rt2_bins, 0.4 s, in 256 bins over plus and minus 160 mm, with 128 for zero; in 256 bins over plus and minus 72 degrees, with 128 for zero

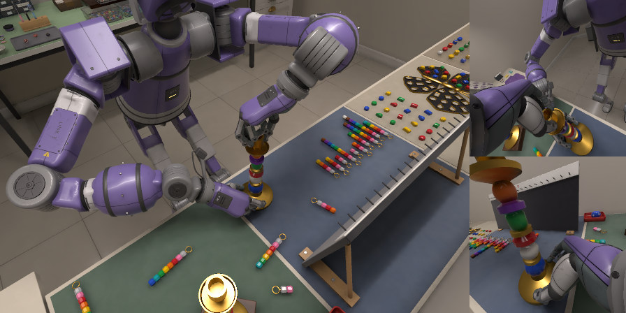R 466 -20 22, -12 70 -70, 98 18 1, 41, tips 18 7 124, 17 84 125, 6 43 73, -10 41 64. L 460 0 226, 0 0 -100, 46 89 0, 19, tips 17 -29 124, 24 -62 125, 6 -64 125, -10 -42 56. Base. Camera 797 -315 666, -54 40 -74, 62 78 -3

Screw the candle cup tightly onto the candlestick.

0 128 128 128 128 128 128 146 128 128 128 128 128 128 128 128 128 128 128 128 128 128 128 128 128 131 237 127 157 141 131 113 134 128 114 134 128 129 128 128 128 128
